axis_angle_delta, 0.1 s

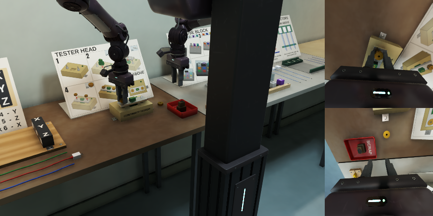R 446 -214 117, 0 0 -100, 100 0 0, 38. L 481 48 82, 0 0 -100, 97 25 0, 24. Base. Camera -576 530 602, 75 -49 -44, -55 -84 -1

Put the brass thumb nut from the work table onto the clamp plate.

right position: 0.0 0.0 0.0
left position: 0.0 0.0 0.0; rotation: 0.05 0.06 1.00 1.0; gripper: 3.4
base: 0.0 0.0 0.0
